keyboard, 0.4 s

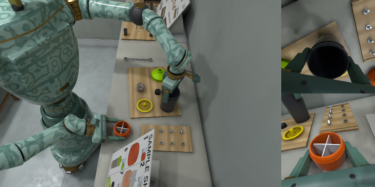R -67 760 391, 92 38 13, 13 1 -99, 72. L 148 673 528, 1 100 -1, -58 0 -81, 81. Base. Camera 781, 2 79 62, 100 -2 0

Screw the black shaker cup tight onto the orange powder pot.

R> f1 s1 x3 L> a23 r34 s14 q7 x10
